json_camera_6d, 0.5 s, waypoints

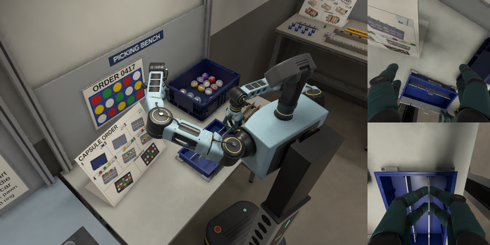R 258 27 1434, -2 71 70, 75 47 -46, 0, tips 19 -6 130, 19 7 131, -19 6 131, -19 -6 131. L -116 -80 1337, 0 69 72, 29 -69 66, 112, tips 18 66 131, 19 -66 131, -19 -66 131, -19 66 131. Base. Camera 1160, 0 -69 -72
{"right": {"position": [0.258, 0.027, 1.434], "rotation": [0.660, -0.519, 0.543, 0.751, 0.472, -0.461], "gripper": 0.000, "thumb": [0.019, -0.006, 0.130], "index": [0.019, 0.007, 0.131], "middle": [-0.019, 0.006, 0.131], "ring": [-0.019, -0.006, 0.131]}, "left": {"position": [-0.116, -0.080, 1.337], "rotation": [-0.958, -0.205, 0.200, 0.287, -0.692, 0.663], "gripper": 0.112, "thumb": [0.018, 0.066, 0.131], "index": [0.019, -0.066, 0.131], "middle": [-0.019, -0.066, 0.131], "ring": [-0.019, 0.066, 0.131]}, "base": [0.000, 0.000, 0.000]}

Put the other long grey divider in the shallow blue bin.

{"right": {"position": [0.257, 0.045, 1.455], "rotation": [0.660, -0.537, 0.525, 0.751, 0.461, -0.473], "gripper": 0.000, "thumb": [0.019, 0.012, 0.120], "index": [0.019, -0.024, 0.108], "middle": [-0.019, -0.025, 0.108], "ring": [-0.019, 0.024, 0.109]}, "left": {"position": [-0.115, -0.079, 1.338], "rotation": [-0.958, -0.207, 0.201, 0.288, -0.691, 0.663], "gripper": 0.112, "thumb": [0.019, 0.066, 0.131], "index": [0.019, -0.066, 0.131], "middle": [-0.019, -0.065, 0.131], "ring": [-0.019, 0.066, 0.131]}, "base": [0.000, 0.000, 0.000]}
